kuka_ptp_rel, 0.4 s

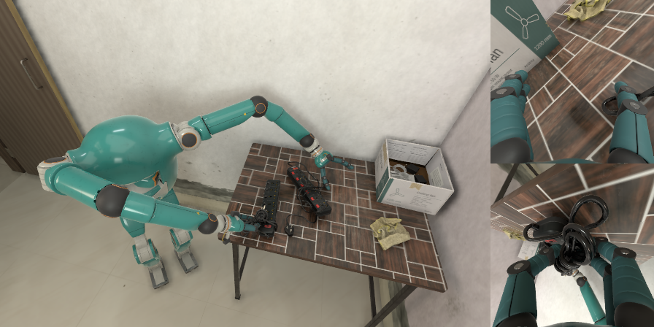R joints 139 6 -122 70 37 14 -30, 458 333 63, -2 80 -61, -92 -25 -29, 24, tips 0 -24 145, 12 22 146, -12 14 146. L joints 47 110 -84 65 -114 -27 -56, 440 829 53, 77 31 -56, 6 -91 -42, 126, tips 0 75 145, 12 -74 146, -12 -74 146. Torso joints 356. Camera 977 -9 972, -63 37 -68, 51 86 0

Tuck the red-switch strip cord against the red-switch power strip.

R: PTP_REL {A1 -2.49, A2 -1.96, A3 -1.70, A4 -5.41, A5 -2.53, A6 6.49, A7 -0.87}
R: GRIP(9.6)
R: SET_index({index_x 0.0, index_y -1.0, index_z 0.4})
L: PTP_REL {A1 -2.42, A2 3.76, A3 -2.58, A4 5.35, A5 7.31, A6 -3.39, A7 -6.01}
